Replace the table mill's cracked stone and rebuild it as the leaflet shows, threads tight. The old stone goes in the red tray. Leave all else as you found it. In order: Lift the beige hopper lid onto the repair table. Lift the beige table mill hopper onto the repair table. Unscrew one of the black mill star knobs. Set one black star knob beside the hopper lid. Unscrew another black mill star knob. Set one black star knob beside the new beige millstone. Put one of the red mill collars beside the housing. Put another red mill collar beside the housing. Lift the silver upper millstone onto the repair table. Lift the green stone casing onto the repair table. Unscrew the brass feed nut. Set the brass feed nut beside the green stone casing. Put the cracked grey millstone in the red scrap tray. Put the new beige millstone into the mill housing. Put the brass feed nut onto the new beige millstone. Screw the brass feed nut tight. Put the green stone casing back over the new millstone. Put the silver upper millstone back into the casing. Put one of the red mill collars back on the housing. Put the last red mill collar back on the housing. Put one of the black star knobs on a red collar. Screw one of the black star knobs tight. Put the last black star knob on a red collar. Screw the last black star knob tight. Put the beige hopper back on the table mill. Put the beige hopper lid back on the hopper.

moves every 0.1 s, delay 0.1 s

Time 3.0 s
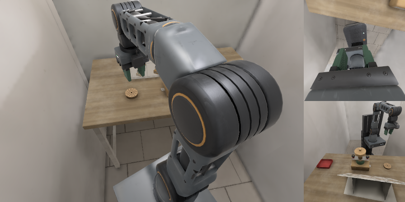C549 R484586358500600500586500551043e521533281

B500500483
B500500476
B500500470
B500500463
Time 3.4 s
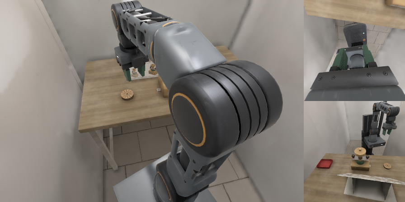C549 R484586358500600500586500551043e521533281

B500500458
R500500501 B500500452
B500500448
B500500443
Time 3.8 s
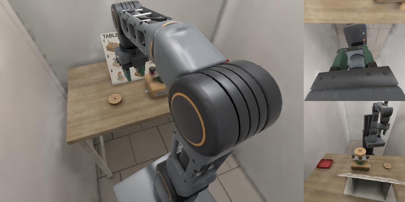C549 R484586358500600500586500551043e520533282

R501500500 B500500438
B500500433
B500500429
B500500426
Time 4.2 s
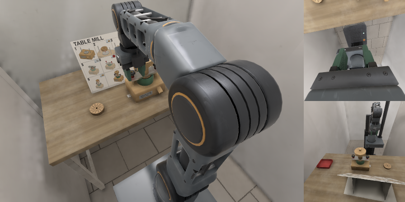C549 R484586358500600500586500551043e520533282

R500500500500501500500 B500500423
B500500421
B500500418
B500500416
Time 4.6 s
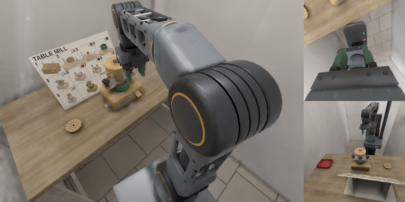C549 R484586358500600500586500551043e520533282

B500500416
B500500415
B500500416
B500500416
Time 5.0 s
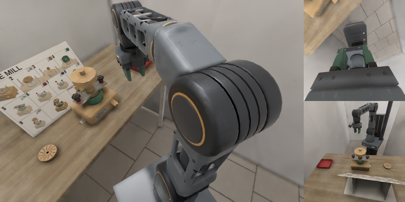C549 R484586358500600500586500551043e520533282

B500500417
B500500418
B500500420
B500500424
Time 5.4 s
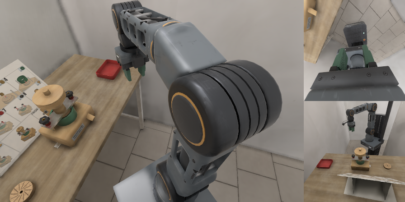C549 R484586358500600500586500551043e520533282

B500500427
B500500431
B500500435
B500500439
